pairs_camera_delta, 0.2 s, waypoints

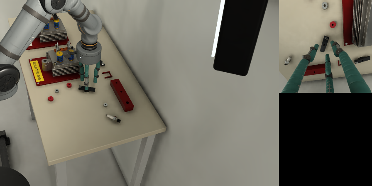R -230 -51 1302, -15 70 70, -82 -48 30, 52. Base. Camera 1808, 15 -70 -70

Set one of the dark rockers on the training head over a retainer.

position x=-1 y=+6 z=+6 rotation rx=+0.0 ry=+0.1 rz=+0.0 | base forward=+0 left=+0 turn_left=+0.0
